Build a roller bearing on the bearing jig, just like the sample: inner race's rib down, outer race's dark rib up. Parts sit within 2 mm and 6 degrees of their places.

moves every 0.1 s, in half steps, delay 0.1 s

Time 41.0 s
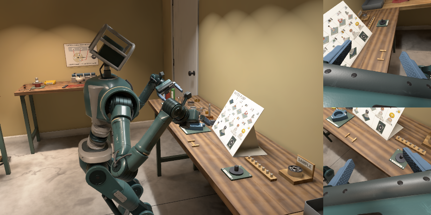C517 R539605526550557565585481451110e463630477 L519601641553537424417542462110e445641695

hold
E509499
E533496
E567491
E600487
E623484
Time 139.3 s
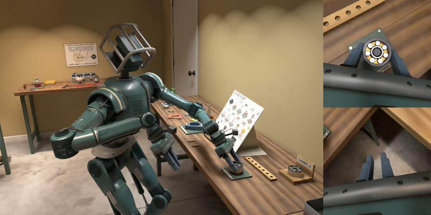C517 R515631476552584481465500406017e417593457 L587659524554578469450500413060e550619617

L500508500
hold
hold
L500502500500500500512
hold
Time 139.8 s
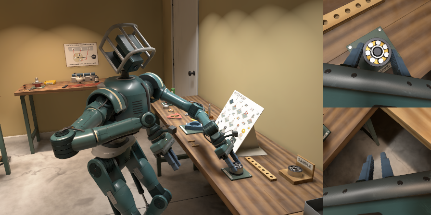C517 R515631476552584481465500406017e417593457 L587660525554578469450500413067e550620617

hold
hold
L500496500
L500484500
L500466500
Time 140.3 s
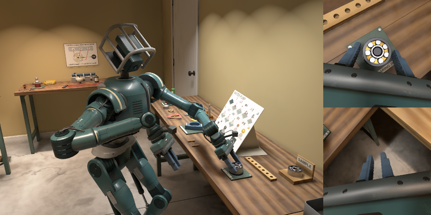C517 R515631476552584481465500406017e417593457 L587659524554578469450500413072e550619617

L500438500
L498412501
L493400511501502502500
L484404525502504503500
L470422546501508504500
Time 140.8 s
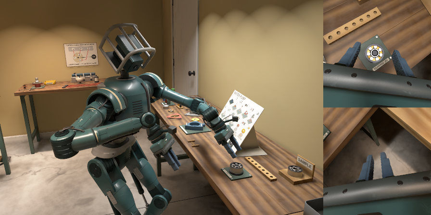C517 R515631476552584481465500406017e417593457 L585637527553579469449500414072e554610618

L455446566502512506500
L448474579506514508500
L446492583506514508500
L456502568505510506500
L469504545504506505500
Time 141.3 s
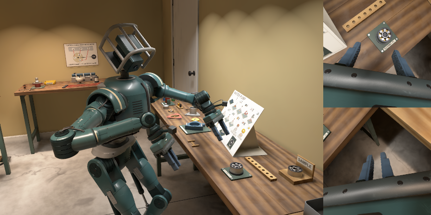C517 R515631476552584481465500406017e417593457 L573629547545583466440500420072e557609636

L483504521
hold
L500502500501500502500
hold
hold
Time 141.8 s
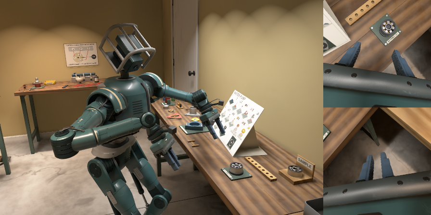C517 R515631476552584481465500406017e417593457 L571630549543584467439500421072e557609638

hold
hold
hold
hold
hold
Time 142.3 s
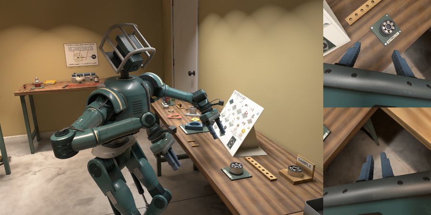C517 R515631476552584481465500406017e417593457 L571630549543584467439500421072e557609638

hold
hold
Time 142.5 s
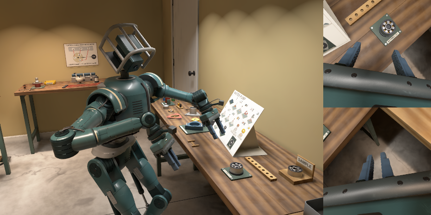C517 R515631476552584481465500406017e418593457 L571630549543584467439500421072e557609638

hold
hold
hold
hold
hold
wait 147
done
